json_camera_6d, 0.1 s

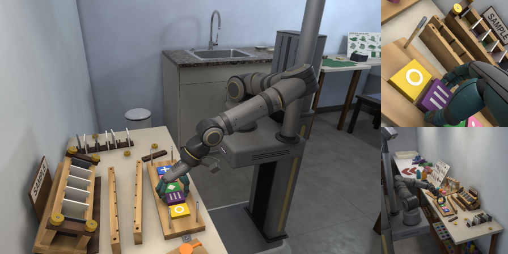R -47 202 729, 0 90 44, -96 12 -24, 47, tips 13 9 105, 20 68 105, 5 68 105. Base. Camera 540, 1 -90 -44
{"arm": {"position": [-0.047, 0.202, 0.729], "rotation": [0.272, 0.426, -0.863, -0.962, 0.122, -0.243], "gripper": 0.047, "thumb": [0.013, 0.009, 0.105], "index": [0.020, 0.068, 0.105], "middle": [0.005, 0.068, 0.105]}, "base": [0.000, 0.000, 0.000]}

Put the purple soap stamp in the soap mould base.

{"arm": {"position": [-0.047, 0.206, 0.731], "rotation": [0.271, 0.426, -0.863, -0.963, 0.121, -0.242], "gripper": 0.032, "thumb": [0.014, 0.026, 0.103], "index": [0.019, 0.058, 0.104], "middle": [0.005, 0.060, 0.103]}, "base": [0.000, 0.000, 0.000]}
